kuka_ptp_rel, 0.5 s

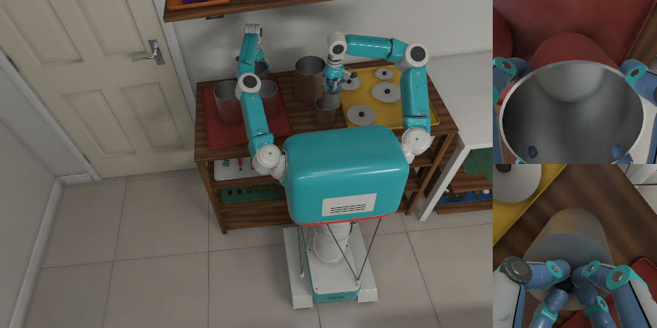R joints 126 39 -67 91 122 -103 -3, 377 -31 224, 0 -1 -100, 1 100 -1, 8, tips 0 -14 121, 6 0 120, 0 7 121, -17 0 122. L joints 113 37 -90 29 108 -98 -95, 660 268 142, 7 1 -100, 34 94 3, 98, tips 0 54 124, 55 0 124, 0 -57 124, -56 0 124. Torso joints 251. Base. Camera -741 289 1267, 60 5 -80, -6 -99 -11

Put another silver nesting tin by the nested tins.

R: PTP_REL {A1 -1.20, A2 -2.28, A3 -2.02, A4 -4.35, A5 -2.52, A6 0.82, A7 -3.60}
R: GRIP(0.0)
L: PTP_REL {A1 -0.17, A2 0.09, A3 0.00, A4 0.28, A5 0.01, A6 0.16, A7 0.13}
L: GRIP(83.4)
L: SET_middle({middle_x -1.0, middle_y 0.0, middle_z 0.0})
SET_torso({t1 1.2})
